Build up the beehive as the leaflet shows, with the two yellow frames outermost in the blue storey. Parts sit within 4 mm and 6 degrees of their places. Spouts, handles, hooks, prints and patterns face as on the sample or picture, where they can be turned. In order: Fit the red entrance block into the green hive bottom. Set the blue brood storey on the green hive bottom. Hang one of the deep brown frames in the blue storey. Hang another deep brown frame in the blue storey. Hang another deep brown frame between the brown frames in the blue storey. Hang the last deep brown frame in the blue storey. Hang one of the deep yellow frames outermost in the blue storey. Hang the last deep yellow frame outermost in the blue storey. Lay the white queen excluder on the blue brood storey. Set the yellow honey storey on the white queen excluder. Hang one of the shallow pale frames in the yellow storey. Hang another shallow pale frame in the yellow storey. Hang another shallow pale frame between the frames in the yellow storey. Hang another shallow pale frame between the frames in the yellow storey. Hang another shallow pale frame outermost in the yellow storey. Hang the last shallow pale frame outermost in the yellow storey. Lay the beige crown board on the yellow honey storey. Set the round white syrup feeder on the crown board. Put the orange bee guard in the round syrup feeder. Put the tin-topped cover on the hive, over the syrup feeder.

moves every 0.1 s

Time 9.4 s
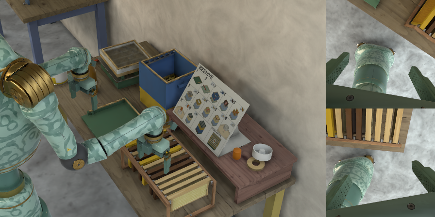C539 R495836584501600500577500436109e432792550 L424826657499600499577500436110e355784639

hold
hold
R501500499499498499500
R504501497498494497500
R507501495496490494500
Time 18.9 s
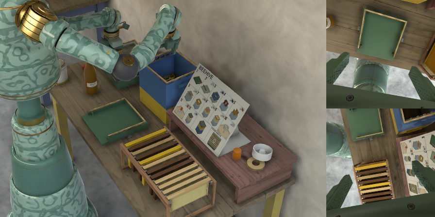C539 R501786683486596522584500554109e471748611 L448826733499600500555500416110e377783740

B516517490
B514514492
B511511493
B508508494
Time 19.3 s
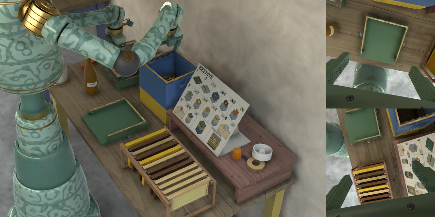C539 R503786688486596522585500552109e471748617 L451826740499600500552500415110e381783748

B505506496
hold
hold
hold
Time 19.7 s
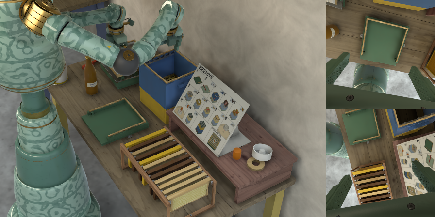C539 R503786689486596523586500551109e471748618 L452826741499600500552500414110e381783750

hold
hold
hold
hold
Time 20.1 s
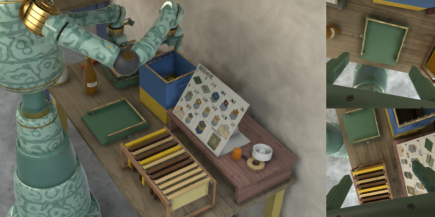C539 R503786689486596523586500551109e471748618 L452826741499600500552500414110e381783750

hold
L499500501500500500460
L496501507500500500460
L492503515500499500460
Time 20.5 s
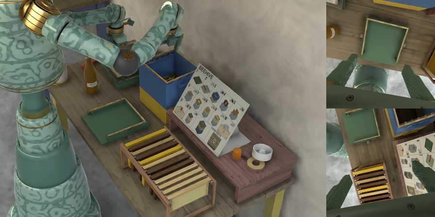C539 R503786689486596523586500551109e471748618 L451826742499600500552500414070e381783751

L485506528500499500469
L478508539500498500500
L475510545500498500500
L474510547500498500500
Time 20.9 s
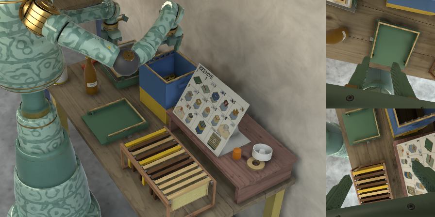C539 R503786689486596523586500551109e471748618 L443830756499600499554500416039e372786759

L474510548500498500500
L474510548500498500500
L475510547500498500500
L475510547500497500500
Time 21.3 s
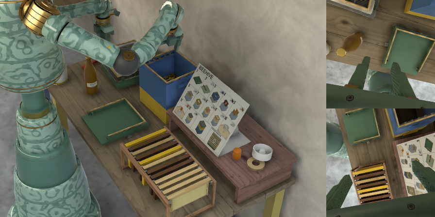C539 R503786689486596523586500551109e471748618 L433834776500600499556499417039e361787769

L474510548
L474510548501498500500
L474510548501498500500
L474510547500498500500
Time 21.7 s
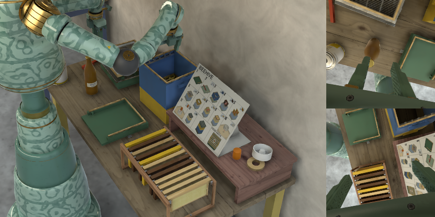C539 R503786689486596523586500551109e471748618 L422838796500600500559500419039e352785778

L475510548500498500500
L475510548500497500500
L474510548
L474510547501498500500
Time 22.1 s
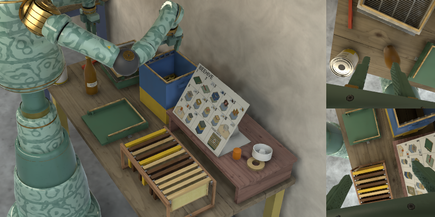C539 R503786689486596523586500551109e471748618 L411843816500600499562499421039e347781786

L474509547501498500500
L475509547500498500500
L476509546500498500500
L477509543501498500500
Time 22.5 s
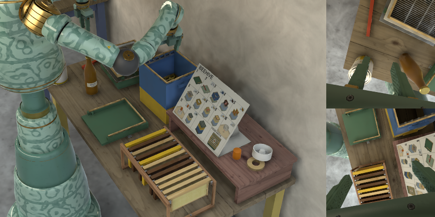C539 R503786689487596523586500551109e471748618 L401847836499600499564499423039e346775792

L482507533501498500500
L488504522
L494501510
hold
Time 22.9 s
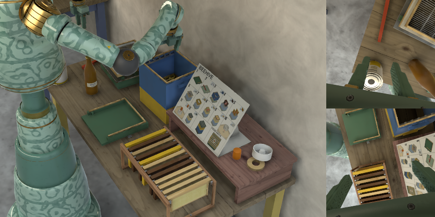C539 R503786689487596523586500551109e471748618 L395849846499600499565500424039e349772796

hold
hold
L500501500
R500503500 L500503500
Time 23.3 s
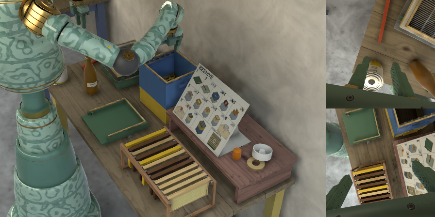C539 R503786689486596523586500551109e471748618 L395850846499600499565500424039e349772796

R500508500e502503497 L500508500e500509500
R499514500e504507496 L500514500e499518499
R499520499e504513496 L500520499e498524499
R500524500e502517497 L501524500e501524499
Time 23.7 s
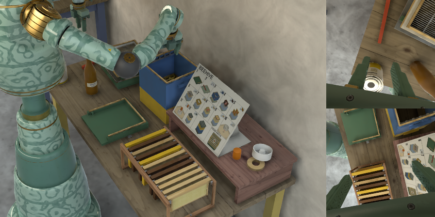C539 R503792689486596523586500551109e472751617 L395855846500600499565500424039e349778796

R500528500e502521498 L499529500e503524499
R500525500e502520498 L499526500e502524499
R500522500e502519498 L500522500e499523500
R500521500e502519499 L500520500e498523500
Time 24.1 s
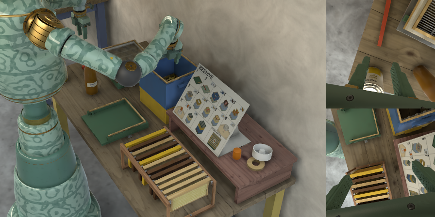C539 R503802689487596523586500551109e473759616 L395865846499600499565500424039e350788795

R499522500e502520499 L499521500e499523500
R499520499e502519498 L499520500e499523500
R500520499e503518498 L500521499e499523500
R500520500e503518499 L500520500e498523501
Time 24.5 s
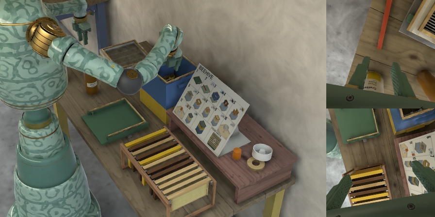C539 R503812689486596523586500551109e474768615 L395875846499600499565500424039e350797795

R500520500e503519499 L500520500e498523501
R500520500e503520499 L499520500e498523501
R499520500e503519499 L499520500e498523501
R499521499e503519498 L500521500e499523501
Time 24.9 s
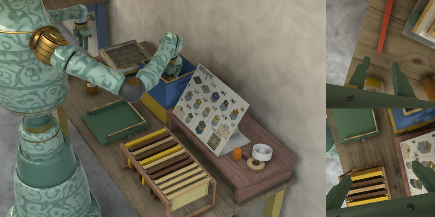C539 R503821689486596523586500551109e475776614 L395884846499600499565500424039e349807796

R500521499e503519498 L500521500e499523501
R500520500e503519499 L500520499e498523501
R500519500e504518499 L500519500e497522501
R499517500e504517498 L500518500e497523501
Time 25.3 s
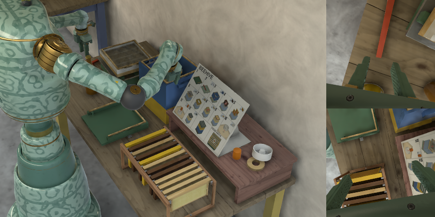C539 R503829689486596523586500551109e476784614 L395893846499600499565500424039e348817796

R499513500e504515498 L500514500e495522502
R500507499e503509498 L500508500e495515502
Re501502499 Le498505501
L499499500
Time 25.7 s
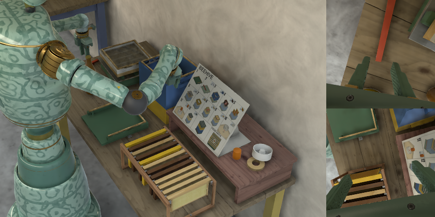C539 R503833689486596523586500551109e477788613 L395896846499600499565500424039e346823797

hold
hold
hold
L500506500500499500500
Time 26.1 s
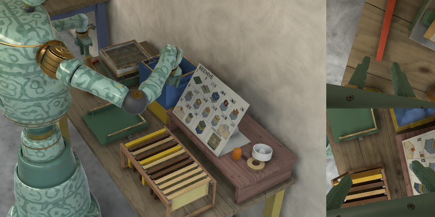C539 R503833689486596523586500551109e477787613 L395896846499600499565500424039e346823797

L500512499
L500523499500499500500
L500530499500498500500
L500530499
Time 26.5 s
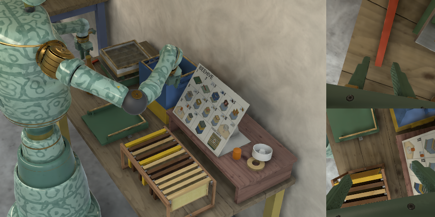C539 R503833689487596523586500551109e477787613 L395903846499600499566500425039e351823796

L500524500
L499518500
L499514500
hold
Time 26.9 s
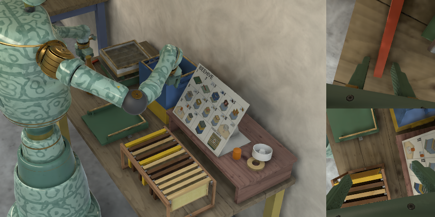C539 R503833689487596523586500551109e477787613 L395914846499600499567500426039e359822796

L500502500
hold
L500500500500500500461
hold
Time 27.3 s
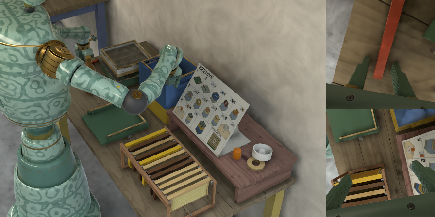C539 R503833689486596523586500551109e477787613 L395914846499600499567500426030e359822796

hold
hold
hold
hold
L499492500
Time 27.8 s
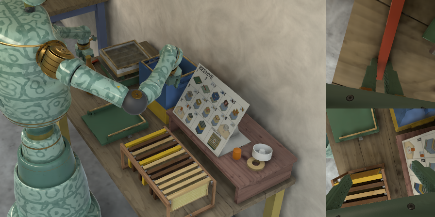C539 R503833689486596523586500551109e477787613 L395914846499600499567500426014e360822796

L499481500
R499499500 L499466499
L500454498
L499447498500501500500
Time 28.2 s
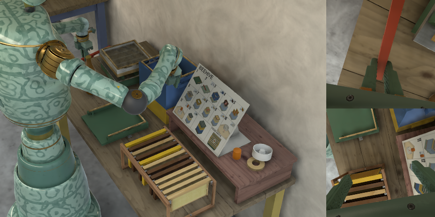C539 R503833689486596523586500551109e477787613 L395899846500600500567500426014e349824796

L499445497500502500500
L499444494499503500500
L500444491499503500500
L500446488499505500500
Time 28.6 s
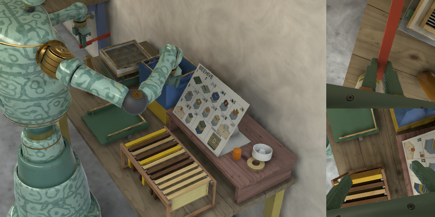C539 R503833689486596523586500551109e477787613 L395876843500600500564500423014e339821798

L499448484499507500500
L499450480499509500500
L499455474499511501500
L500463468499514501500
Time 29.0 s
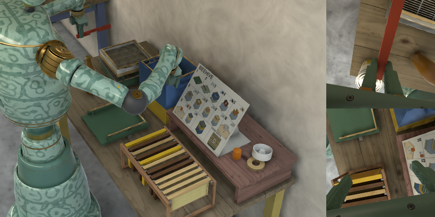C539 R503833689486596523586500551109e477787613 L395856834500600501552501415014e332815803

L501471463499517500500
L501482459499518500500e489491504
L501491458499519501500e493497500
L503497458499519501500e497501498
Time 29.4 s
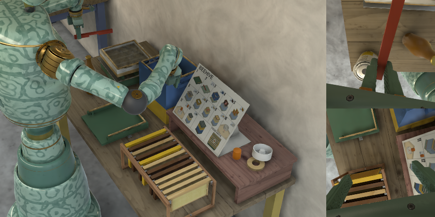C539 R503833689486596523586500551109e477787613 L396849818499600501528501404014e327810805

L504499458499519500500e500503498
L504500458499520500500e502505497
L505500458499520500500e505505498
L506499458499519500500e509506498
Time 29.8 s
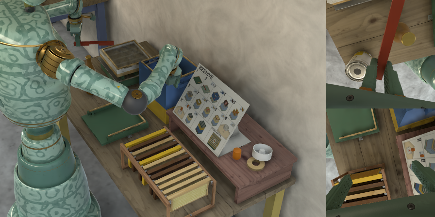C539 R503833689486596523586500551109e477787613 L398849800499600501500501400014e328812804

L507500458499519500500
L508501459500519500500e515503501
L508504459500519500500e518504500
L509509458499519500500e520507498
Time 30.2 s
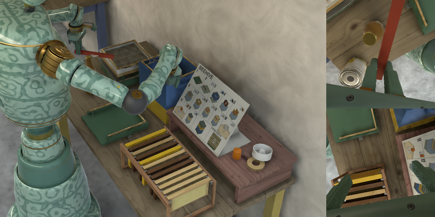C539 R503833689486596523586500551109e477787613 L401851783499600501473501404014e334814804

L510514458499519500500e521512493
L511518459499518500500e520519485
L510523460499517500500e518525477
L510528462500517500500e515523477
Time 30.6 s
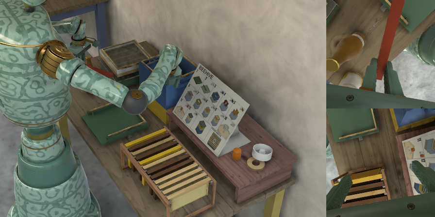C539 R503833689486596523586500551109e477787613 L405859766499600500449499414014e342821798

L510532464500516499500e512523474
L511533465500515499500e509524468
L511535464500515500500
L511535464500515500500
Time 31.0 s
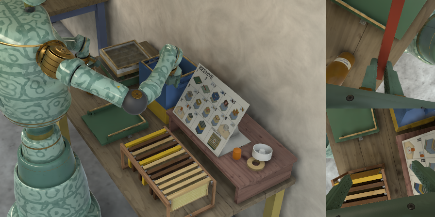C539 R503833689487596523586500551109e477787613 L410874751498600501431499428014e347831786

L511535464500515499500
L512534465499515499500
L512532467499514499500
L509524474500511499500
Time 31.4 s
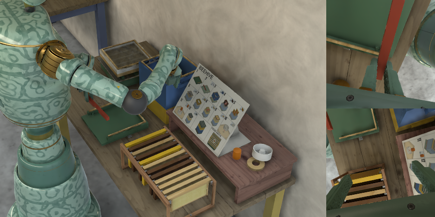C539 R503833689486596523586500551109e477787613 L415888737499600500417499444014e353836774

L506516483500507499500
L503507492
hold
hold
hold
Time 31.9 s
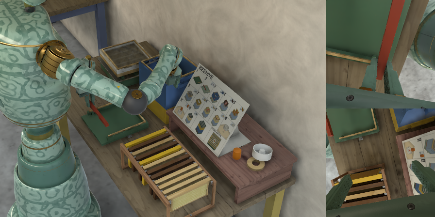C539 R503833689486596523586500551109e477787613 L416890733500600500415500447014e355837771

L499506501
L498514501
L497524501
L496530500499501500500
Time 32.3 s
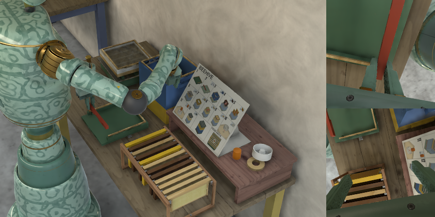C539 R503833689486596523586500551109e477787613 L415896734499600501415500447014e354837771

L497528500
L498522501
L499518500
L500516500
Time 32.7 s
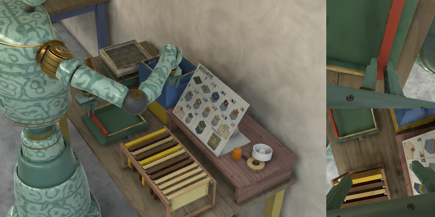C539 R503833689486596523586500551109e477787613 L414907734499600500415499448014e354838771

L501512500
L502508501
L502504501
hold
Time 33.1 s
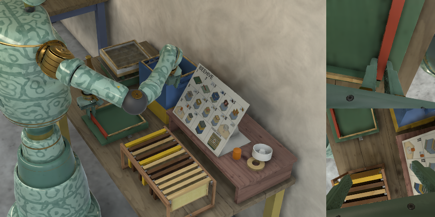C539 R503833689486596523586500551109e477787613 L415910734499600500415499448014e355838770

hold
L500501500500500500524
hold
hold
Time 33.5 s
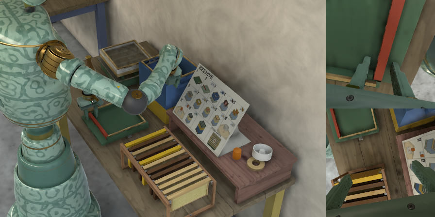C539 R503833689486596523586500551109e477787613 L415911734499600500415499448038e355838770

hold
R500500501500500500460 L499498501500500500527
R499501507499500499460 L499492501
R499503516498499498460 L500483501
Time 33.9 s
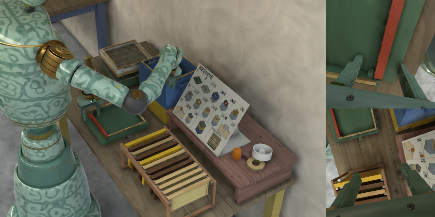C539 R503833690487597522586500551069e478788614 L415909734499600500415499448065e355838770

R498505530496498498469 L504468502500502500500
R497508542494498497500 L508457505501504501500
R497509550494498495500 L513451509502507501500
R497509551494498495500 L518451513502509501500
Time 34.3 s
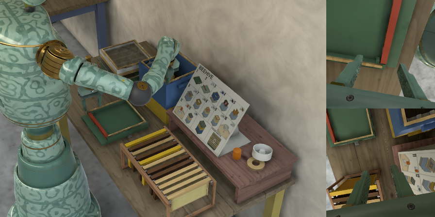C539 R502836706490598515584500554038e481790631 L418893736499600501412499453065e357837773

R496509551493498495500 L523453516503512502500
R496509551493498495500 L526454518504514502500
R497509551494498494500 L527455519504515502500
R497508547495498495500 L527456520504514502500e538475520
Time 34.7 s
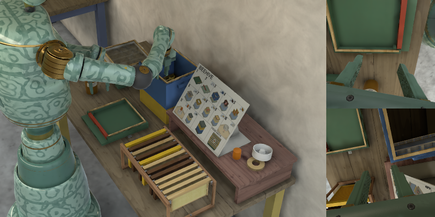C539 R501840727496600505583500556038e481789656 L428874744497600506405499470065e369831777

R498506536496498496500 L528456520504514501500e543463530
R499504523497499497500 L528457520504515501500e543452535
R500502511 L529460521505516501500e537453528
L532462522505516500500e531458518
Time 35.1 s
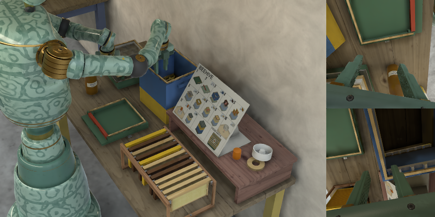C539 R501842738500600500582500558038e477788670 L441857752498599513400499492065e386814790

L533468523505517500500e525468509
L534474523505518500500e519479502
L534481524505518499500
L535486524505517498500
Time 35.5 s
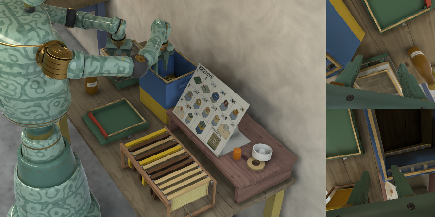C539 R500842738500600500582500558038e477788670 L455846762502598520401499517065e394804791

L535492524505517498500
L535495523505518498500
L535498524505518497500
L535499524505518496500
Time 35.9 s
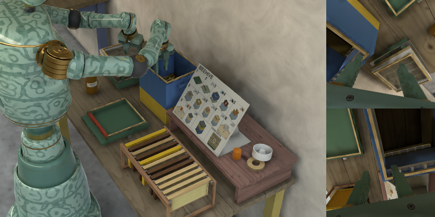C539 R501842738500600500582500558038e477788670 L470843772510597524409499541065e399804787

L535499524505518496500e508498490
L536499523505518496500
L536500522505518496500
L536500523505518495500
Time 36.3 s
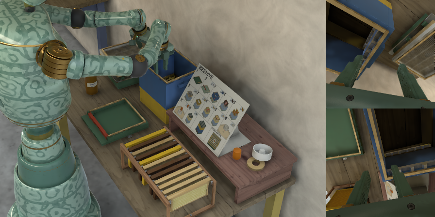C539 R500842738500600500582500558038e477788670 L483843781519595526421499561065e403800783

L535500522504518495500
L532500521503517495500
L525500515503513495500
L516500510502508496500
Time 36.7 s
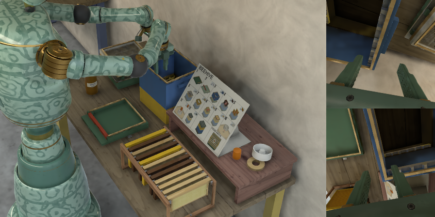C539 R501842738500600500582500558038e477788670 L498843790531592524439500579065e408794781

L508500505501504498500
hold
hold
hold
hold
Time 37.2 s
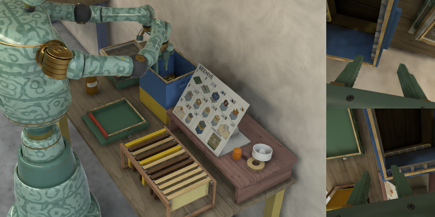C539 R500842738500600500582500558038e477788670 L500843791534591524442500582065e409793781

hold
R499506500 L499506499
R499514500 L500513499
R500523499 L500522499
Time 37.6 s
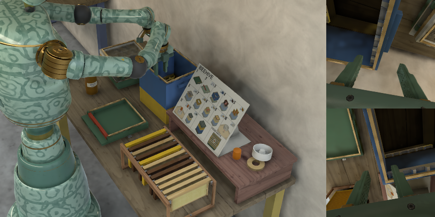C539 R500845738500600500582500558038e476790670 L500846791534591524442500582065e409794780

R500528499 L500528499
R499530499 L499530499
R500527500500499499500 L499526499500500499500
R500522500 L499522500
